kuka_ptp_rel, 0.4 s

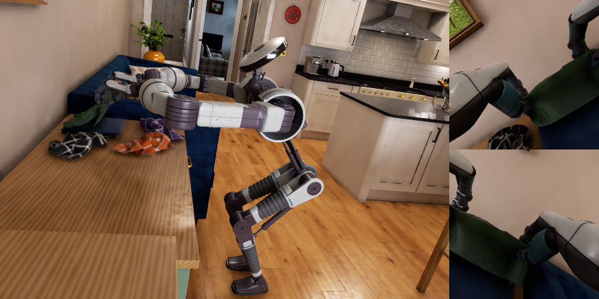R joints 114 63 -74 111 23 -46 67, 897 -279 998, 63 7 -78, 77 7 63, 0, tips 25 43 153, 34 65 153, 11 62 155. L joints 130 27 -94 105 17 -71 88, 895 -76 993, 62 -7 -78, -78 9 -62, 2, tips 23 -40 153, 30 -63 155, 8 -62 154. Torso joints 284. Base. Camera 618 1566 1436, -20 -91 -35, -98 16 15

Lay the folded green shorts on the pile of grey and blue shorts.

R: PTP_REL {A1 -2.45, A2 1.05, A3 0.49, A4 2.06, A5 -3.53, A6 -0.12, A7 2.19}
R: GRIP(0.0)
L: PTP_REL {A1 -1.38, A2 0.44, A3 -0.35, A4 2.05, A5 -2.22, A6 -1.53, A7 1.02}
L: GRIP(0.0)
